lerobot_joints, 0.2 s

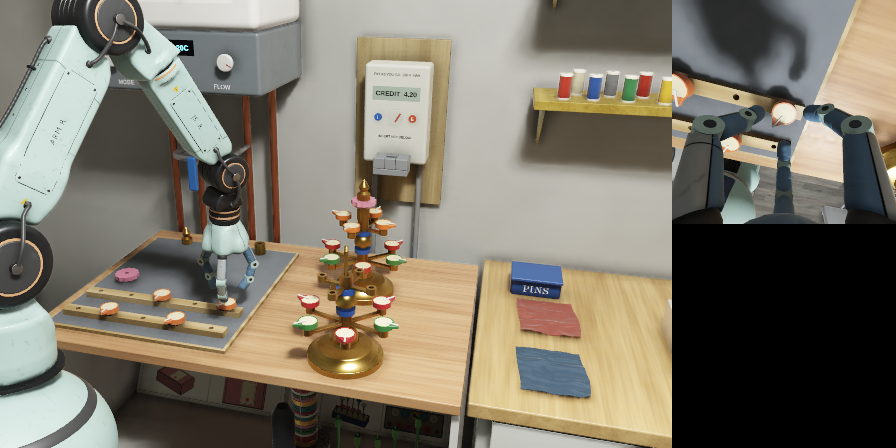R joints 25 22 120 14 31 70, 365 -163 70, 2 5 -100, -28 -96 -5, 50, tips 0 -33 147, 29 17 147, -28 16 146. Torso joints 252. Base. Camera -695 -660 676, 90 23 -38, 25 -97 0
{"j1.pos": 24.7, "j2.pos": 22.0, "j3.pos": 119.5, "j4.pos": 13.5, "j5.pos": 30.9, "j6.pos": 70.0, "grip.pos": 35, "thumb_x.pos": 0.0, "thumb_y.pos": -33.1, "thumb_z.pos": 146.6, "index_x.pos": 29.0, "index_y.pos": 16.8, "index_z.pos": 146.5, "middle_x.pos": -28.4, "middle_y.pos": 16.4, "middle_z.pos": 146.2, "t1.pos": 252.3, "forward.pos": 0.0, "left.pos": 0.0, "turn_left.pos": 0.0}

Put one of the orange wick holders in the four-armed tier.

{"j1.pos": 24.4, "j2.pos": 24.3, "j3.pos": 119.7, "j4.pos": 14.5, "j5.pos": 28.5, "j6.pos": 69.2, "grip.pos": 36, "thumb_x.pos": 0.0, "thumb_y.pos": -33.2, "thumb_z.pos": 146.6, "index_x.pos": 29.1, "index_y.pos": 17.2, "index_z.pos": 146.5, "middle_x.pos": -28.6, "middle_y.pos": 16.4, "middle_z.pos": 146.2, "t1.pos": 252.2, "forward.pos": -0.1, "left.pos": 0.0, "turn_left.pos": 0.0}
